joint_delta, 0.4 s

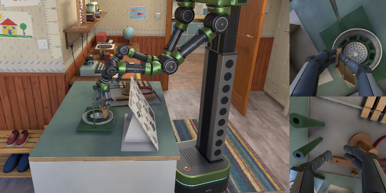R joints 0 18 98 9 -76 167, 644 -201 122, 1 0 -100, -97 -25 -1, 31, tips 0 -25 145, 12 23 147, -12 24 147. L joints -2 46 52 16 -70 124, 792 207 120, 4 27 -96, 62 -76 -19, 3, tips 0 10 144, 12 -10 147, -12 -10 147. Torso joints 640. Base. Camera 993 1627 790, -28 -87 -39, -95 30 2

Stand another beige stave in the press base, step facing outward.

R500500501500500500499t500501500i500500500m500500500 L501496527500478504521t500512500i500487499m500489499 B500500500
